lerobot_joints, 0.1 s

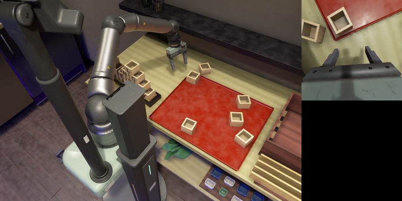R joints 53 66 -52 76 32 64 97, 67 -595 851, -32 11 -94, 33 94 0, 77. Torso joints 525. Base. Camera -509 296 1795, 44 -47 -76, -78 -62 -7
{"j1.pos": 52.8, "j2.pos": 66.4, "j3.pos": -51.6, "j4.pos": 76.4, "j5.pos": 31.8, "j6.pos": 63.7, "j7.pos": 97.4, "grip.pos": 70, "t1.pos": 525.4, "forward.pos": 0.0, "left.pos": 0.0, "turn_left.pos": 0.0}

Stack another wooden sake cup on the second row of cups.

{"j1.pos": 52.6, "j2.pos": 65.8, "j3.pos": -51.5, "j4.pos": 77.6, "j5.pos": 31.3, "j6.pos": 62.2, "j7.pos": 95.4, "grip.pos": 70, "t1.pos": 525.5, "forward.pos": -0.1, "left.pos": 0.0, "turn_left.pos": 0.0}
